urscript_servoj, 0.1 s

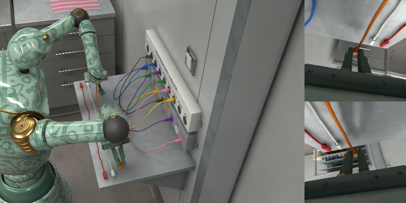R joints 120 25 -129 122 -141 126 -47, 423 -264 46, 10 -72 -69, 99 12 2, 13. L joints 121 30 -127 125 -145 131 -51, 419 281 59, 9 71 -70, -99 10 -3, 13. Torso joints 229. Base. Camera 220 -1159 1269, 24 68 -69, 96 -29 5
servoj([2.1009, 0.4280, -2.2577, 2.1348, -2.4620, 2.2067, -0.8235]) # right
rq_move(224) # right
servoj([2.1132, 0.5247, -2.2219, 2.1859, -2.5322, 2.2810, -0.8912]) # left
rq_move(224) # left
set_torso([0.229])
set_base([0.000, 0.000, 0.0000])

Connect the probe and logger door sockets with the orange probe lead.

servoj([2.2005, 0.4133, -2.2438, 2.2094, -2.4657, 2.1871, -0.8839]) # right
rq_move(254) # right
servoj([2.2315, 0.4558, -2.1735, 2.2293, -2.4968, 2.2729, -0.9790]) # left
rq_move(254) # left
set_base([0.000, 0.000, -0.0001])
